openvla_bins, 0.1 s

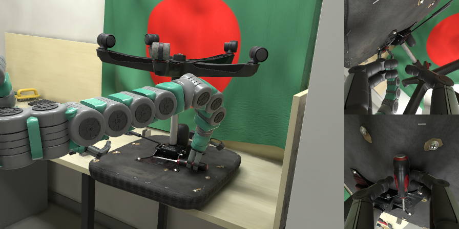R 83 177 1359, -17 80 58, -36 50 -79, 34, tips 0 -26 145, 12 25 147, -12 25 146. L -224 96 1326, 88 7 47, -23 -80 55, 12, tips 0 15 129, 12 -14 130, -12 -14 130. Camera 591, 7 -97 -25

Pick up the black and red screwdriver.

128 128 128 128 128 128 32 128 129 128 128 127 128 128 127 128 128 128 128 128 128 128 25 128 128 128 128 128 128 128 128 128
